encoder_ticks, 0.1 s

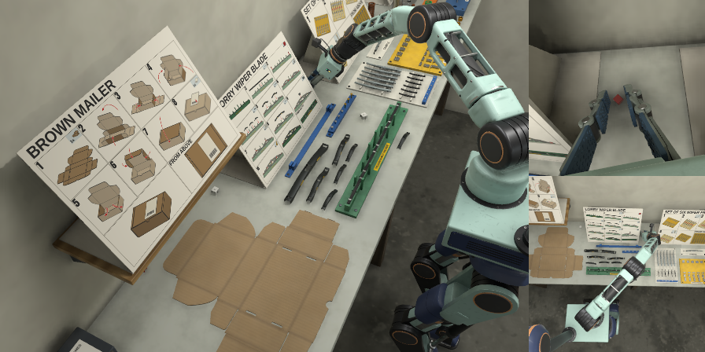R joints 44 67 8 62 42 36 -87, 691 -366 875, 60 15 -79, 24 -97 0, 27. Torso joints 400. Base. Camera 122 910 1926, 35 -58 -73, -89 -45 -7
2547,2810,2143,2750,2523,2458,1061,27,400,0,0,2048

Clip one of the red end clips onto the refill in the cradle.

2547,2810,2143,2750,2523,2458,1061,0,400,0,0,2048
